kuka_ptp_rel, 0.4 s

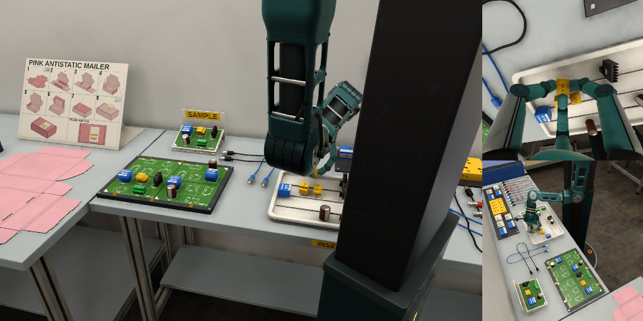R joints 80 -3 103 36 -82 117, 196 -298 50, 0 0 -100, -96 28 0, 19, tips 0 -19 152, 17 10 151, -14 8 150. Torso joints 836. Base. Camera -211 431 534, 60 -64 -49, -73 -68 -1

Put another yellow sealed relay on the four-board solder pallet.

PTP_REL {A1 -9.13, A2 -1.75, A3 9.66, A4 3.84, A5 -11.96, A6 -4.15}
GRIP(4.5)
SET_index({index_x 1.0, index_y -1.0, index_z 0.0})
